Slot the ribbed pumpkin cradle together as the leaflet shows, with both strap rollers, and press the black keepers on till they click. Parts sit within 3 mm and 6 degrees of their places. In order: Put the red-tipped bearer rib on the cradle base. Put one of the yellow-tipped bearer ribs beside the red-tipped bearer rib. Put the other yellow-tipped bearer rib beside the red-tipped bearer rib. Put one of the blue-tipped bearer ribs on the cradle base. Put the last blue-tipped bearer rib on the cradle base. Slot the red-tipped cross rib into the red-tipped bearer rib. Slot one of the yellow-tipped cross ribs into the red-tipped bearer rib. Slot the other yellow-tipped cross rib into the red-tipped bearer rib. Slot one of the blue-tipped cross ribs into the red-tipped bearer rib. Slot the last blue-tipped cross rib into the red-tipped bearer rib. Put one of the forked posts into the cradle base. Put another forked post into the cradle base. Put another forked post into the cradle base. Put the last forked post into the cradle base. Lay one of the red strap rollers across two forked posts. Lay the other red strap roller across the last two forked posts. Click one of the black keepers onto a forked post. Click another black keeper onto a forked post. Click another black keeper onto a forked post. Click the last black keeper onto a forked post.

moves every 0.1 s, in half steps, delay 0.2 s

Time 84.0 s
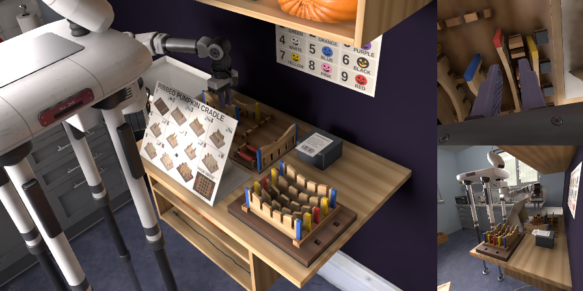C538 R476722593500600499427499432020e390667617

R461500547
R473502531
R484502519
hold
hold
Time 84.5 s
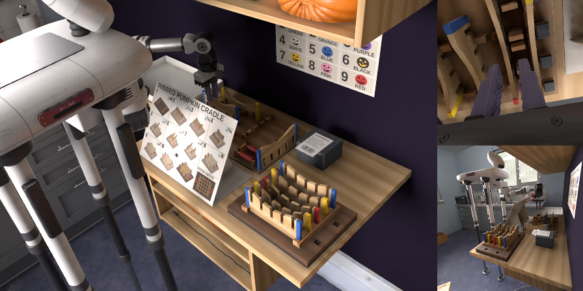C538 R466722604500600499427499432020e377670614

hold
R497514514
R494530530
R492546534
R493558528
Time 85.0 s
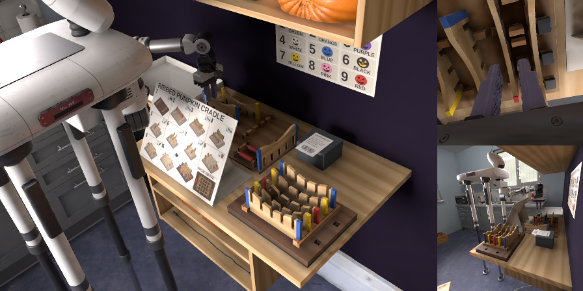C538 R466724606499600500427499432020e377670614

R496564516
R499562506502500501500
R500560500
R500560500
R500560500
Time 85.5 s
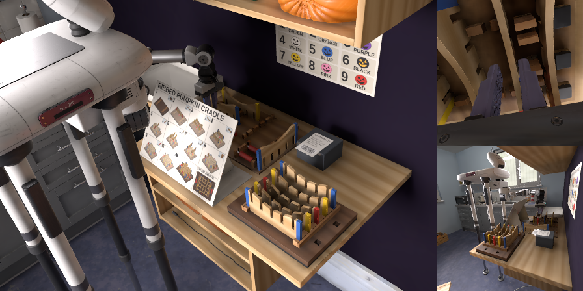C538 R465741611499600500427499432020e376679614

R500556500
R500544500
R500532500
R500516500
hold
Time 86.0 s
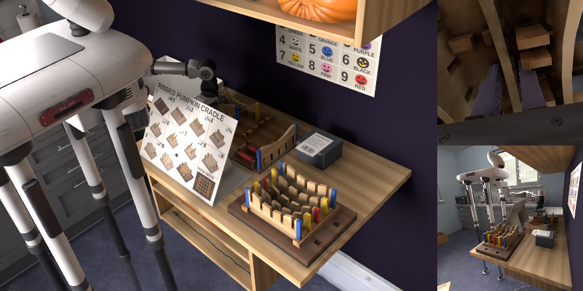C538 R465754611499600500427499432020e376685615

hold
hold
hold
R500500500500500500480
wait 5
R500490500
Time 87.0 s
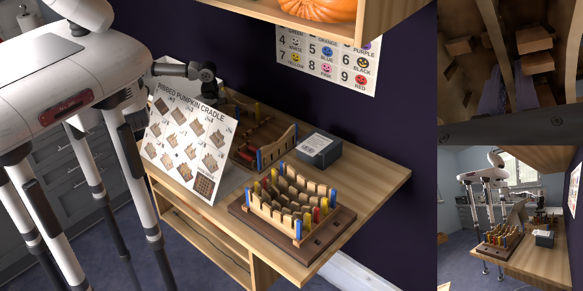C538 R465755611499600500427499432009e376686615

R500472500
R500448500
R500422500
R500408500e496464498
R500404500
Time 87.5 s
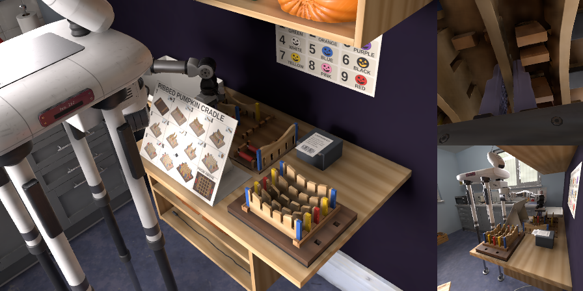C538 R465747611499600500427499432009e375680614

R500414500
R501428498
R501446498
R500462500
R500478500
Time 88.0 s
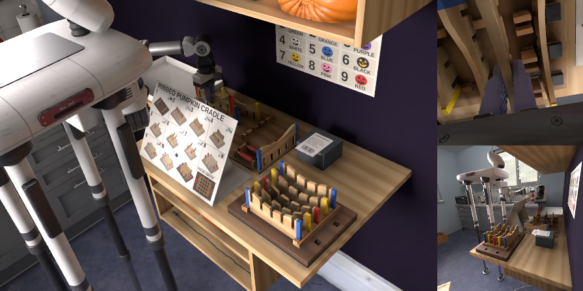C538 R465724611499600500427499432009e376671614

hold
hold
hold
hold
R516500490500494500500
R534500477500488500500
